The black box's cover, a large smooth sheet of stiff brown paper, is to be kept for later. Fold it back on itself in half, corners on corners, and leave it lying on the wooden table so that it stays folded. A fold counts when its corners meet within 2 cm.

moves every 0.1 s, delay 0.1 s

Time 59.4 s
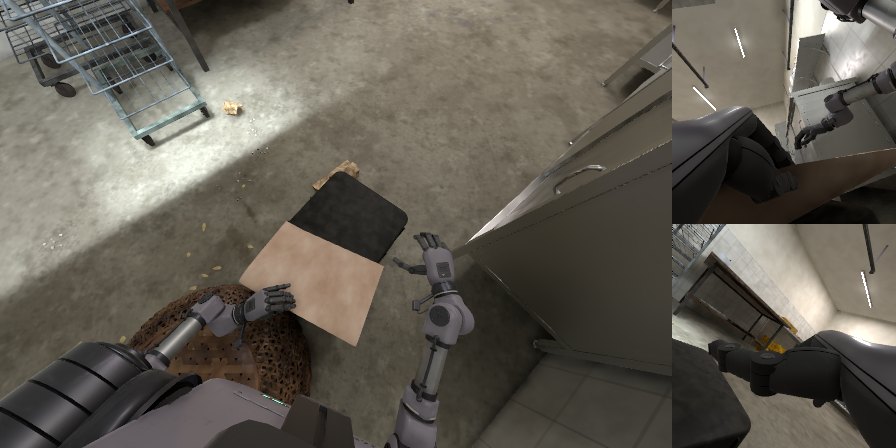C569 R565671296493575566492434575035t599530587i524581625m505580625r487577621l469561610e537651174 L465687254590541514465588468000t515465625i521450625m505451626r489451622l464417611e386629197 E520569

hold
L505483510
L510465520
L511459526501501501500
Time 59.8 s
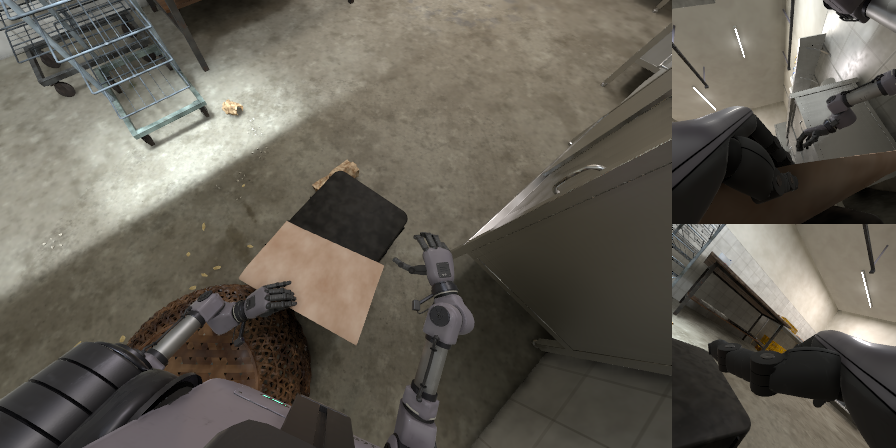C569 R565671296493575566492434575035t599530587i524581625m505580625r487577621l469561610e537651174 L466682256590541514465588468000t515465625i521450625m505451626r489451622l464417611e385629198 E520569

L511461529501503501500
L512463532501504501500
L513464533501504501500
L514464533501503501500
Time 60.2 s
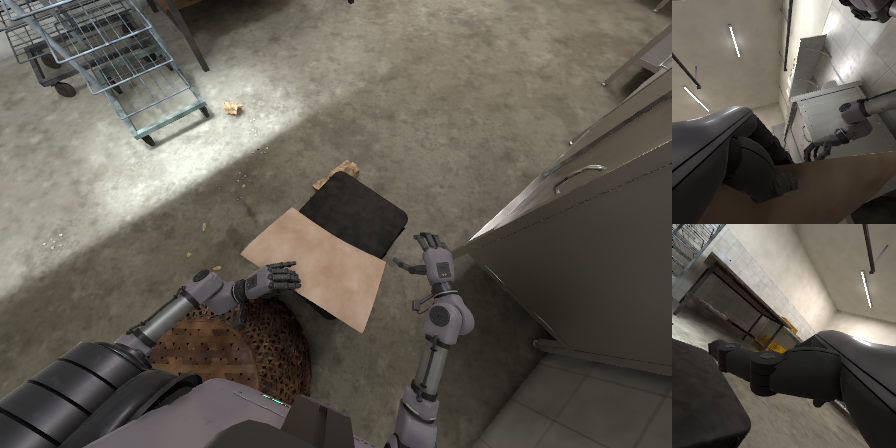C569 R565671296493575566492434575035t599530587i524581625m505580625r487577621l469561610e537651174 L471666269590543510461587471000t515465625i521450625m505451626r489452622l464417611e376624207 E520569

L513465532501503502500
L513465532501504502500
L513465533501504501500
L513465533502503501500
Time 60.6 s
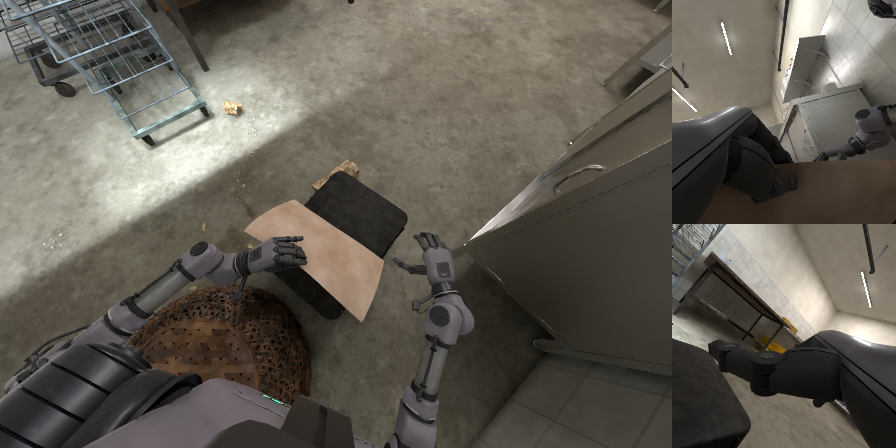C569 R565671296493575566492434575035t599530587i524581625m505580625r487577621l469561610e537651174 L477650283589546505457586474000t515465625i521450625m505451626r489453622l464417611e372622221 E520569

L512464532502503502500
L511463532501502502500
L510465532501501501500
L509465532501500501500
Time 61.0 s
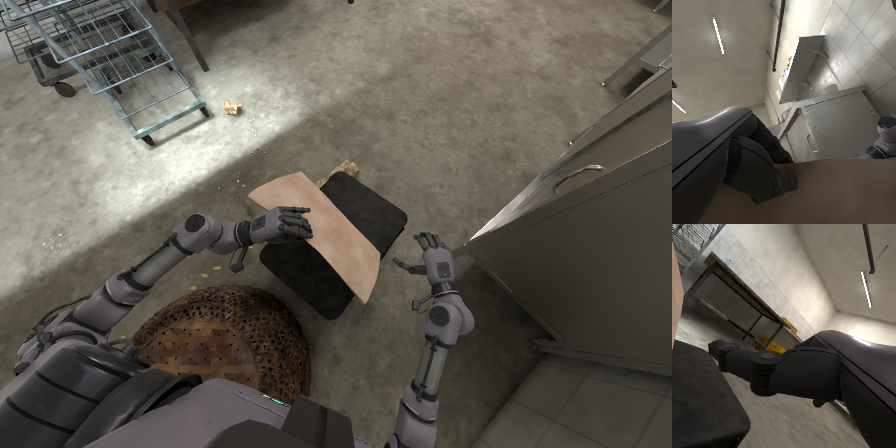C569 R565671296493575566492434575035t599530587i524581625m505580625r487577621l469561610e537651174 L481635297588548501453586478000t515465625i521450625m505451626r489452622l464417611e371620236 E520569

L508464533501498502500
L506465532
L504463533501497501500
L503463532501496502500
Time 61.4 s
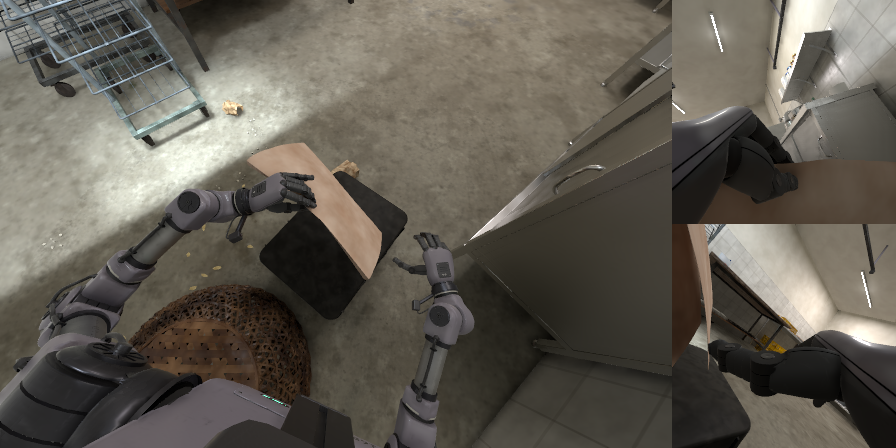C569 R565671296493575566492434575035t599530587i524581625m505580625r487577621l469561610e537651174 L484619311586551503451584478000t515465625i521450625m505451626r489452622l464417611e374621247 E520569

L502463531501495501500
L501462530501494500500
L500462529501493500500
L500462529501492500500
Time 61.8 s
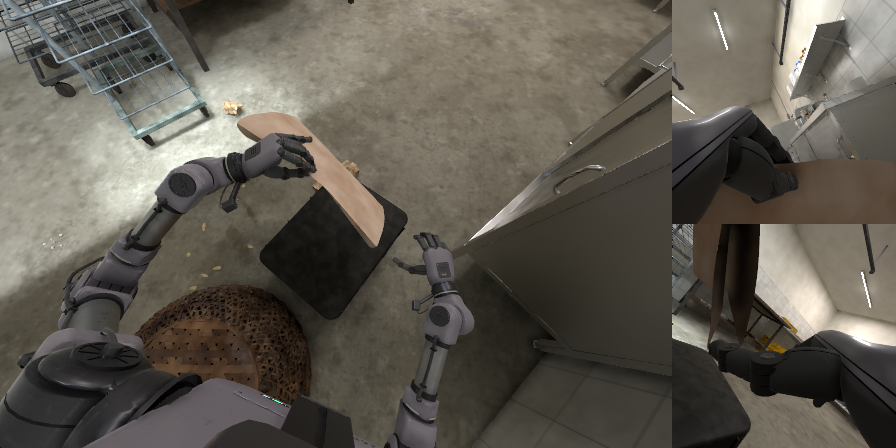C569 R565671296493575566492434575035t599530587i524581625m505580625r487577621l469561610e537651174 L485603325585553510451584475000t515465625i521450625m505451626r489452622l464416611e379621257 E520569

L500461530501492500500
L501462530501493500500
L501465529501495501500
L501479518501497501500
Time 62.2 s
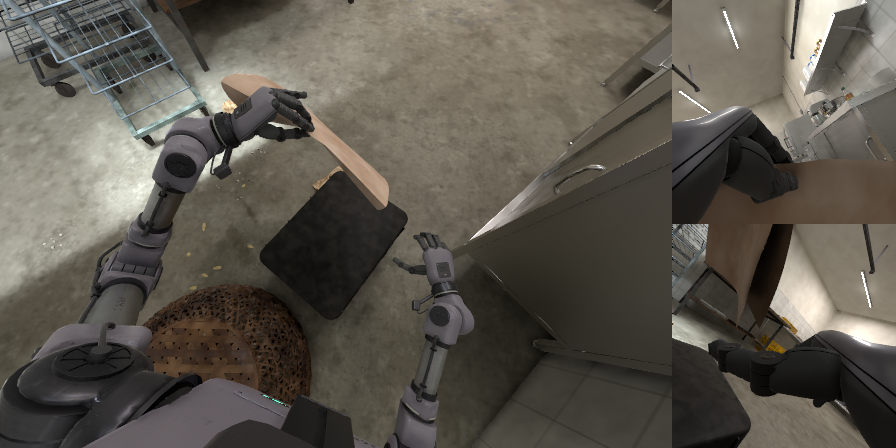C569 R565671296493575566492434575035t599530587i524581625m505580625r487577621l469561610e537651174 L484587338583553519453583472000t515465625i521450625m505451626r489452622l464416611e388623267 E520569

hold
hold
hold
L500500499
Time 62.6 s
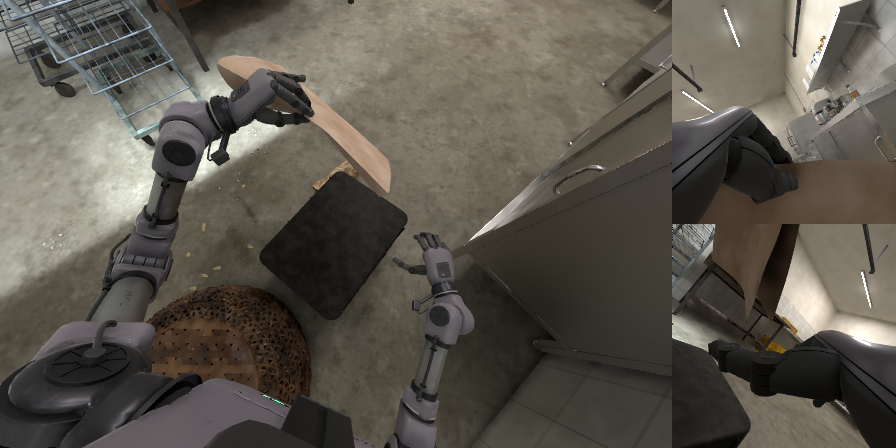C569 R565671296493575566492434575035t599530587i524581625m505580625r487577621l469561610e537651174 L485583341582554521453583471000t515465625i521450625m505451626r489452622l464416610e393624272 E520569

hold
L501499501
hold
L500499500
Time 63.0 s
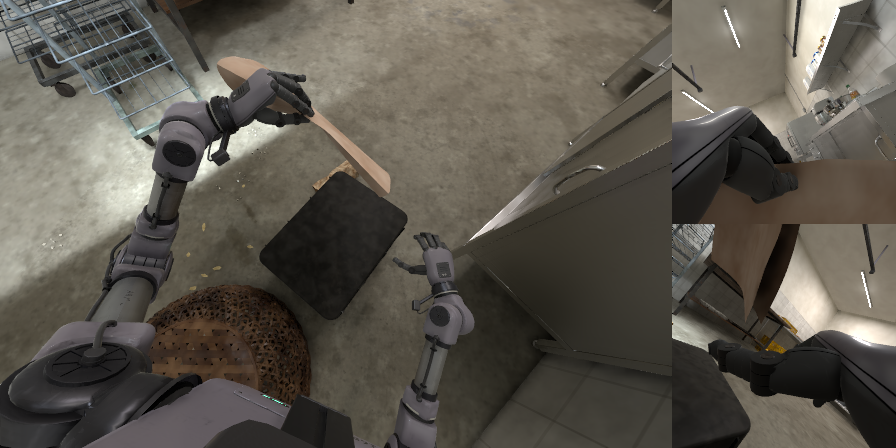C569 R565671296493575566492434575035t599530587i524581625m505580625r487577621l469561610e537651174 L485583341582554521453583471000t515465625i521450625m505451626r489452622l464416610e393624272 E520569

hold
hold
hold
hold
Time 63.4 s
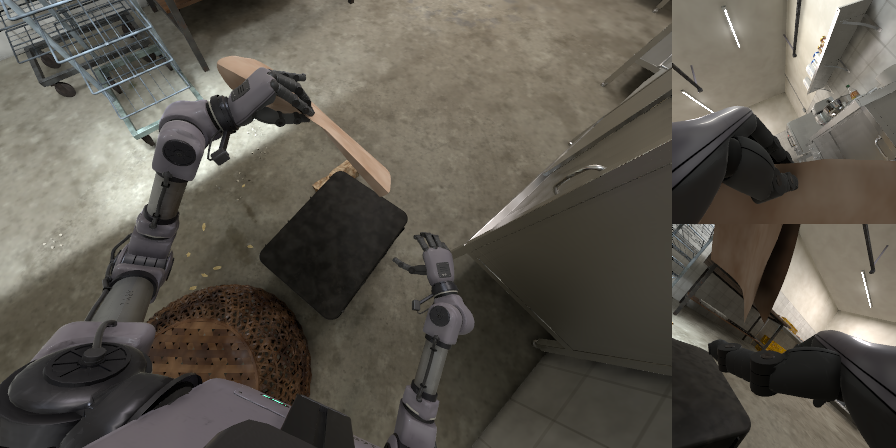C569 R565671296493575566492434575035t599530587i524581625m505580625r487577621l469561610e537651174 L485583341582554521453583471000t515465625i521450625m505451626r489452622l464415610e393624272 E520569

hold
hold
hold
hold
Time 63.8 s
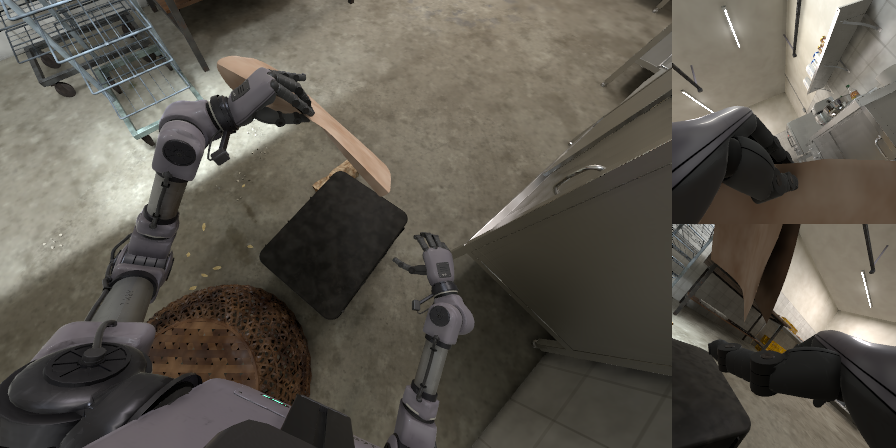C569 R565671296493575566492434575035t599530587i524581625m505580625r487577621l469561610e537651174 L485583341582554521453583471000t515465625i521450625m505451626r489452622l464415610e393624272 E520569

hold
E501495
E507478
E516451
